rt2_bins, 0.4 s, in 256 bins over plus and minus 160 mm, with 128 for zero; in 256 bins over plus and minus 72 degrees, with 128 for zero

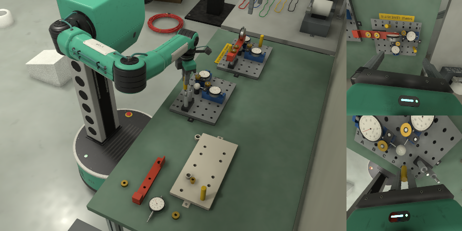R 454 19 109, 0 0 -100, 78 -62 0, 17. L 551 502 272, 0 0 -100, 0 100 0, 110. Base. Camera 1019 -974 1028, -38 60 -71, 85 53 0

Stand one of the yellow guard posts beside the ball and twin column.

0 127 128 113 128 128 128 236 128 128 128 128 128 128 0 128 128 128
